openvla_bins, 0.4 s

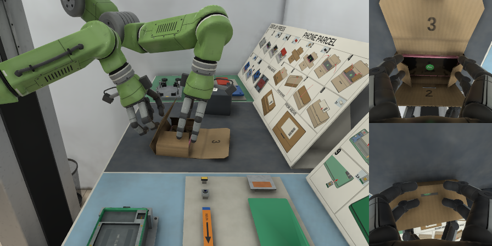R -81 2 688, 46 76 46, 11 -56 82, 43, tips 18 -29 130, 18 30 131, -18 29 131, -18 -29 130. L 17 6 668, -19 88 45, -18 42 -89, 105, tips 19 61 147, 18 -60 147, -18 -61 146, -18 61 147. Base. Camera 1160, -2 -91 -42

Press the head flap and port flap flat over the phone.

128 128 128 128 128 128 87 128 128 128 128 128 128 128 128 128 128 128 128 128 132 130 128 128 128 213 128 128 128 128 128 128 128 128 128 128 128 128 128 128 128
